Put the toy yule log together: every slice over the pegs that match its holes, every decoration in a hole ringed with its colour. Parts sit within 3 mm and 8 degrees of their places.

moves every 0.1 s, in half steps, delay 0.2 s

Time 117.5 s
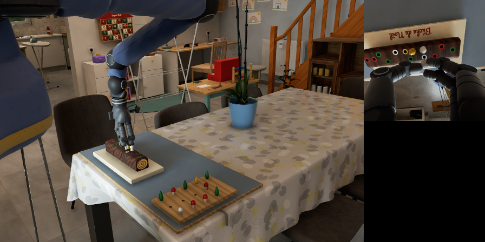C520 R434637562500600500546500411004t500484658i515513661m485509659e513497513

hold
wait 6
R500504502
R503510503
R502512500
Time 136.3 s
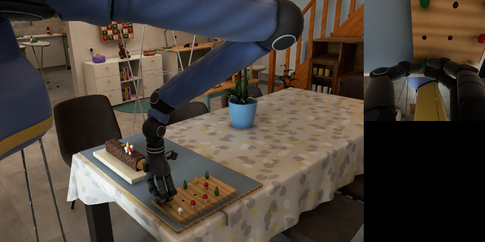C520 R474659490499600500558500419006t500483659i515514660m485509660e556512450

hold
R498494498i500496499e502492500
R498488498
R498480500i500496498
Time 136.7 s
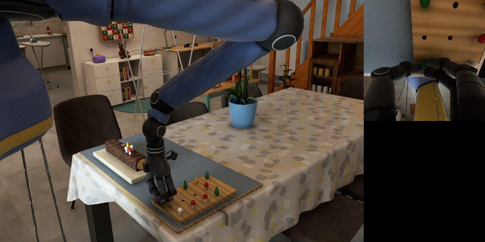C520 R474658490499600500558500419004t500485658i515513660m485509659e556512450

R498476498
R493458504500504500500
R487432515500510500500
R474414542500518498500
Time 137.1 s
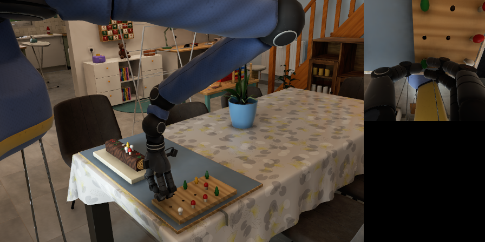C520 R473653490499600500557501418003t500485658i515513660m485509659e557509450

R458412570500526498500e480452572
R443422596498530500500
R437436609498532500500
R434448612498534498500
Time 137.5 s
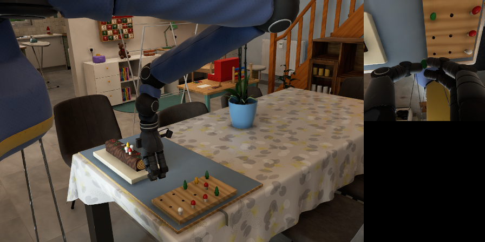C520 R466636503499600501543501410003t500485658i515513660m485509659e552500463

R434454612500536498500e442480604
R432458615500538500500e441482596
R432460615500538500500e437484591
R430464615500538500500e433490588
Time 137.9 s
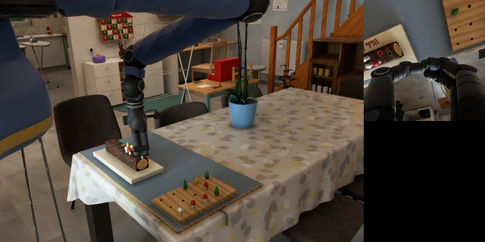C520 R453627527500600500518500402003t500485658i515513660m485509659e540496485

R431468617502536500500e432492582
R431480619502534500500
R431496619502534500500
R437524607502532500500
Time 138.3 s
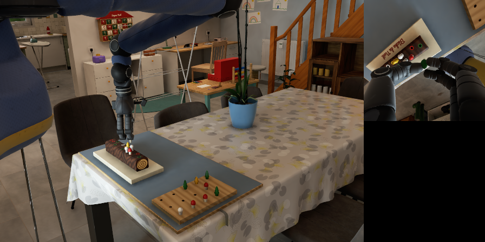C520 R439621552500600500491500400003t500485658i515513660m485509659e524494504

R447558589502528500500
R463576559502522500500
R483570528504514499500
R497546505504506499500e490530502
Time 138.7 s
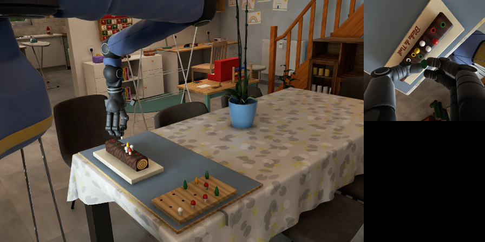C520 R428632571500600499471499404003t500485658i515513660m485509659e509503516

R499520496
hold
R500498498502500500500
hold
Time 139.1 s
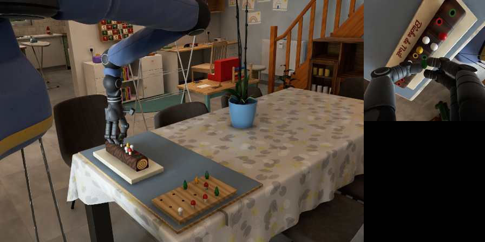C520 R427638572500600500468500405003t500485658i515513660m485509659e507507516

hold
R498498498
hold
hold
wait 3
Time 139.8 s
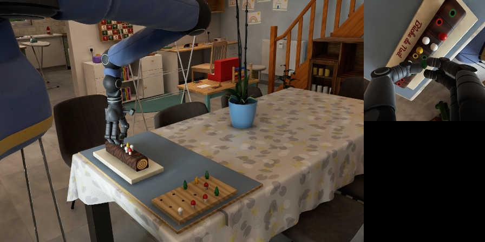C520 R427638572500600500468500405003t500485658i515513660m485509659e507507516

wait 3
R500504498
R503512497
R502512498
R498508500
R494506501
R496508499
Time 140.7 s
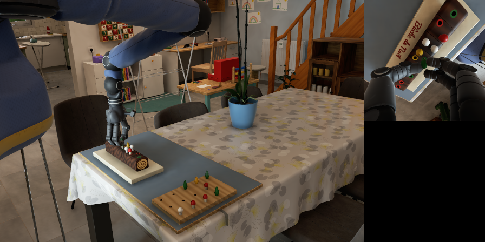C520 R428640572500600500468500405003t500485658i515513660m485509659e507508516

R495508497
R498510498
R498510498
R498510498
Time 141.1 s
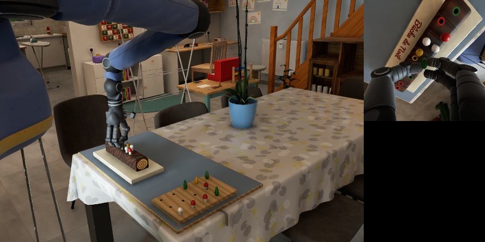C520 R427642572500600500468500405003t500485658i515513660m485509659e507510516

hold
hold
hold
hold
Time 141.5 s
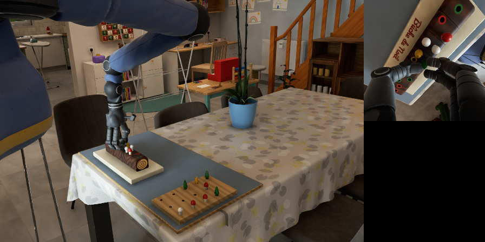C520 R428644572500600500468500405003t500485658i515513660m485509659e506511516

R498498498t500501500i500498499
Rt500499500i500499500
Rt500498500i500502500m500502500
Rt500497500i500503500m500503500
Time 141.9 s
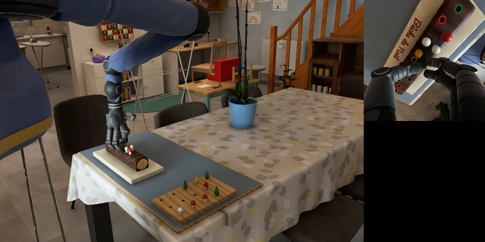C520 R428644572500600500468500405004t500485658i515513660m485509659e506511516

R498496500t500496500i500504500m500505500
R498490500t500493500i500508500m500510500
R498470498i500506500m500509501
R499446496500502500500m500507501
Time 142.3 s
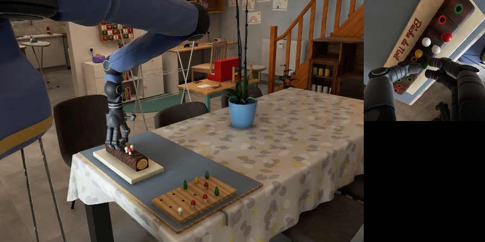C520 R428644572500600500468500405014t500480659i515518660m485515659e506511516

R507414492500510500500
R519394484500520500500e537438482
R549406463500532500500e557446461
R582440442498538500500e574436443
